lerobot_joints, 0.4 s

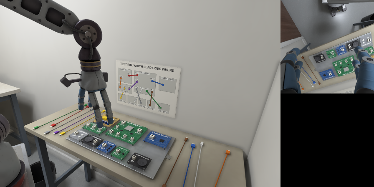R joints 24 -8 125 0 63 -114, 609 -136 274, 0 0 -100, 0 100 0, 126, tips 18 -74 147, 18 74 147, -18 74 147, -18 -74 147. Torso joints 355. Base. Camera 411 -600 531, 61 71 -35, 76 -64 3
{"j1.pos": 23.9, "j2.pos": -7.5, "j3.pos": 124.7, "j4.pos": 0.2, "j5.pos": 62.9, "j6.pos": -114.0, "grip.pos": 100, "thumb_x.pos": 18.4, "thumb_y.pos": -73.8, "thumb_z.pos": 146.7, "index_x.pos": 18.4, "index_y.pos": 73.7, "index_z.pos": 146.7, "middle_x.pos": -18.4, "middle_y.pos": 73.7, "middle_z.pos": 146.7, "ring_x.pos": -18.4, "ring_y.pos": -73.6, "ring_z.pos": 146.7, "t1.pos": 355.5, "forward.pos": 0.0, "left.pos": 0.0, "turn_left.pos": 0.0}

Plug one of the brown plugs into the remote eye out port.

{"j1.pos": 23.8, "j2.pos": -7.6, "j3.pos": 124.7, "j4.pos": 0.0, "j5.pos": 62.9, "j6.pos": -113.8, "grip.pos": 100, "thumb_x.pos": 18.4, "thumb_y.pos": -73.8, "thumb_z.pos": 146.7, "index_x.pos": 18.4, "index_y.pos": 73.6, "index_z.pos": 146.7, "middle_x.pos": -18.4, "middle_y.pos": 73.6, "middle_z.pos": 146.7, "ring_x.pos": -18.4, "ring_y.pos": -73.6, "ring_z.pos": 146.7, "t1.pos": 355.5, "forward.pos": 7.7, "left.pos": 2.4, "turn_left.pos": -3.1}
